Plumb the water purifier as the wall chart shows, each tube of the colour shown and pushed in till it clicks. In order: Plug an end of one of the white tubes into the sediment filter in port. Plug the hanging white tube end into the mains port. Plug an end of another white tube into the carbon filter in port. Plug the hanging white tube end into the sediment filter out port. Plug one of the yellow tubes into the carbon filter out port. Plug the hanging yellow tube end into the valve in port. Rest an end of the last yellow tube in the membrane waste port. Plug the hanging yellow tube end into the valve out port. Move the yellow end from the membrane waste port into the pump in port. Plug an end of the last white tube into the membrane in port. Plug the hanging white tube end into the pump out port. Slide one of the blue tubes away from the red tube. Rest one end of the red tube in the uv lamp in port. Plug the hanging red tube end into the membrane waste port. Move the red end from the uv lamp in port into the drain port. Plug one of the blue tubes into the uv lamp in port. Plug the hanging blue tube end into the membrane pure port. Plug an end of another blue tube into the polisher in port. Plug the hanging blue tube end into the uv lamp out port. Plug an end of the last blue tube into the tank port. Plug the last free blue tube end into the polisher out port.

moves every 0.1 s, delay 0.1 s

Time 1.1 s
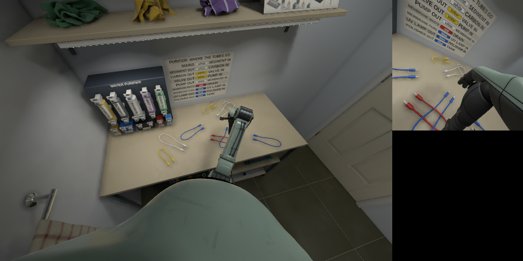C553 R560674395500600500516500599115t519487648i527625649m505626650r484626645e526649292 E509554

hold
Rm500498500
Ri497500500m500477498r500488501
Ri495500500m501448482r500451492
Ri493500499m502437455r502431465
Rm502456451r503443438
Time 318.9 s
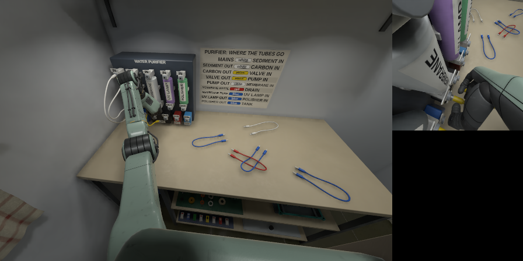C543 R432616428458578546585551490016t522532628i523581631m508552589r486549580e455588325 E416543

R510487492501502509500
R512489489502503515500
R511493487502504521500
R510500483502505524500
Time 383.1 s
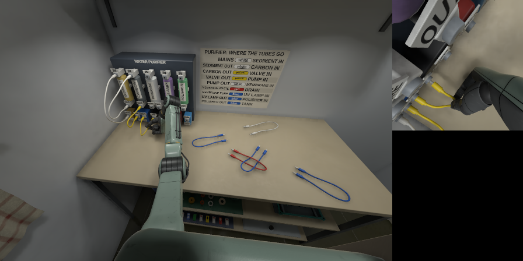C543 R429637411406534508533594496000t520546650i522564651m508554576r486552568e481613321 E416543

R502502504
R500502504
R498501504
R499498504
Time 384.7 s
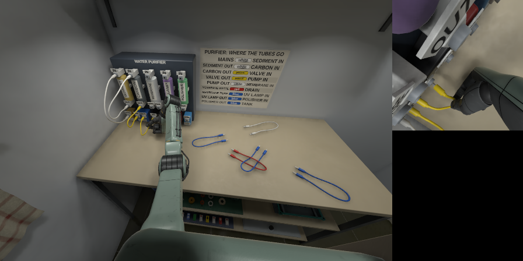C543 R429637412406534508533594496000t520547650i522564651m508554576r486552568e481611322 E416543

hold
hold
hold
hold
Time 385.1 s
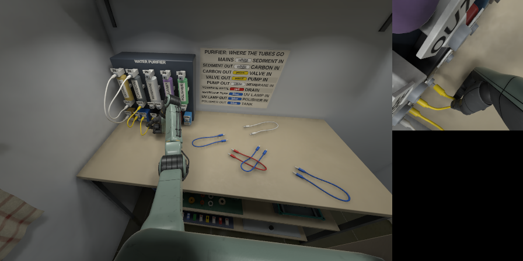C543 R429637412406534508533594496000t520547650i522564651m508554576r486552568e481611322 E416543

hold
hold
hold
hold
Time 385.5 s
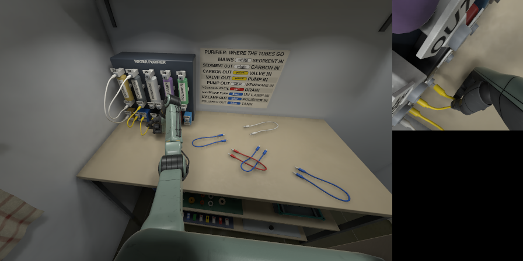C543 R429637412406534508533594496000t520547650i522564651m508554576r486552568e481611322 E416543

hold
hold
hold
hold
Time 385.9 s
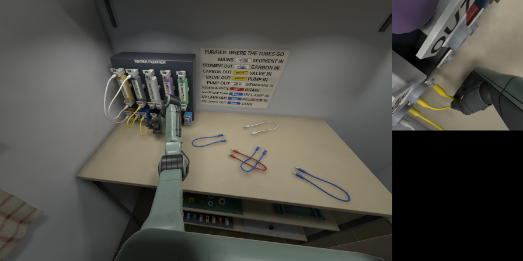C543 R429637412406534508533594496000t520547650i522564651m508554576r486552568e481611322 E416543

hold
hold
hold
hold
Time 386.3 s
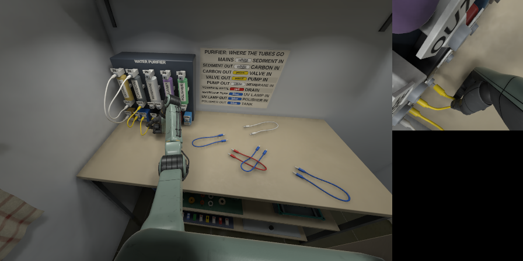C543 R429637412406534508533594496000t520547650i522564651m508554576r486552568e481611322 E416543

R500500499
R499501497
R498502495500499500500
R498502494
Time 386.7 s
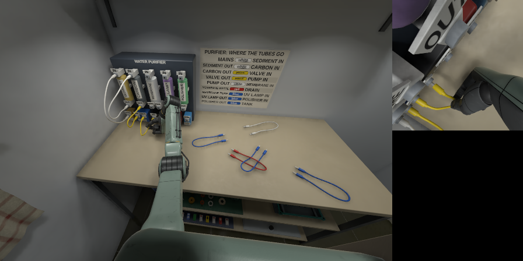C543 R429638411406534508534594496000t520547650i522564651m508554576r486552568e481612322 E416543

R498502495
R498502496
hold
hold
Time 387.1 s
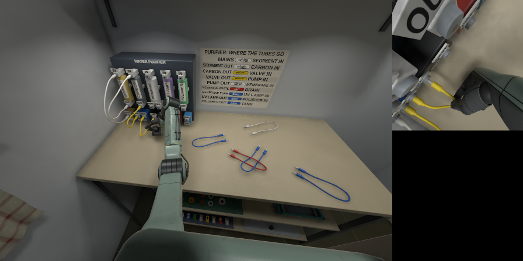C543 R428638409406534507534594496000t520547650i522564651m508554576r486552568e480615320 E416543

R500500499
hold
hold
hold
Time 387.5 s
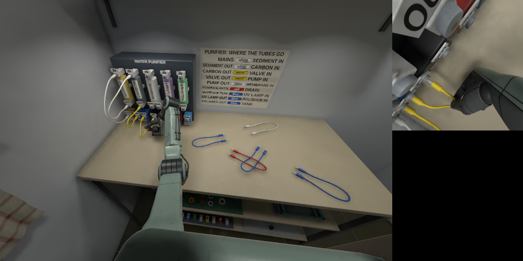C543 R428638409406534507534594496000t520547650i522564651m508554576r486552568e480615320 E416543

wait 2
R500500501
R499500502
R499500502
R499500502
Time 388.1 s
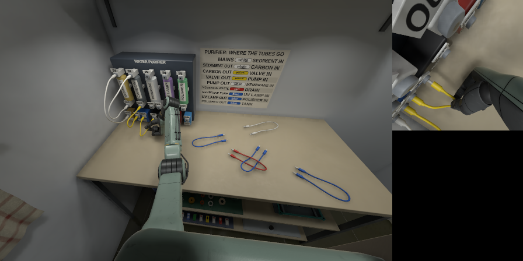C543 R428639409406534507533594496000t520547650i522564651m508554576r486552568e480614320 E416543

R499500502
R499500502
hold
hold
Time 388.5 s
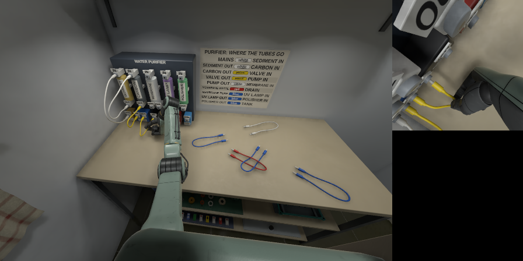C543 R427639410406534507533594496000t520547650i522564651m508554576r486552568e480613321 E416543

hold
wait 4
R500501501
R499502501
R499502501
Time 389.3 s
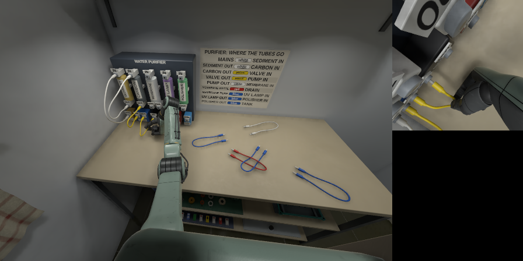C543 R427639410406534507534594496000t520547650i522564651m508554576r486552568e480613321 E416543

R499502501
R499502501
R499502501
R499502501
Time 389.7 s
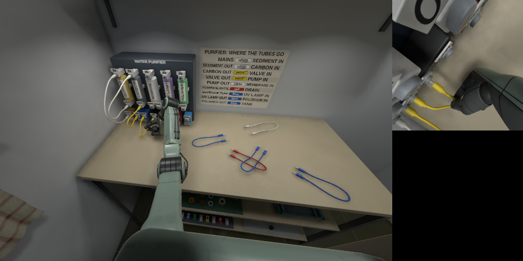C543 R427640411406534507533594496000t520547650i522564651m508554576r486552568e479613321 E416543

hold
hold
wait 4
R502501501
R503501501
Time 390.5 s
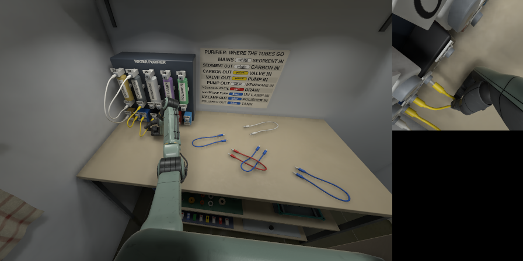C543 R426640411406534507533594496000t520547650i522564651m508554576r486552568e479613321 E416543

R501500502
R499499502
R498498502
R498499502
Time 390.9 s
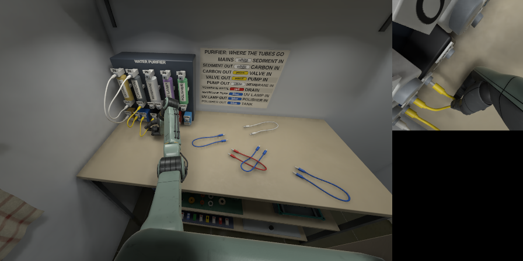C543 R427640411406534507533594496000t520547650i522564651m508554576r486552568e479613321 E416543

R500500502
R503501501
hold
hold
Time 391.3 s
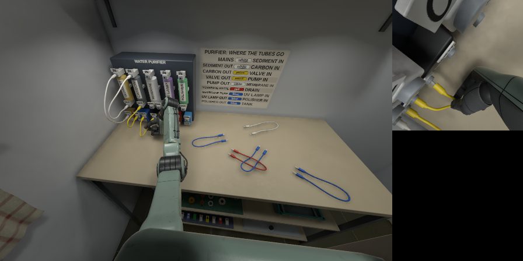C543 R426640412406534507534594496000t520547650i522564651m508554576r486552568e479612322 E416543

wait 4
Rt501524491i504476490
Rt501520493i504480492
Rt500517494i502483494
Rt498515495i498486495
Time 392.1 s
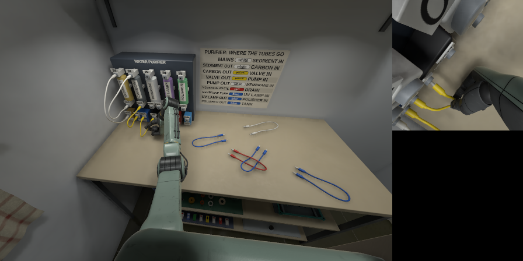C543 R427641412406534507534594496000t522547650i526564651m508554576r486552568e479612321 E416543

R501498500t499512496i497489496
R502498499t502512497i501489496
R502498499t503511497
R502497499t502511497i501490497
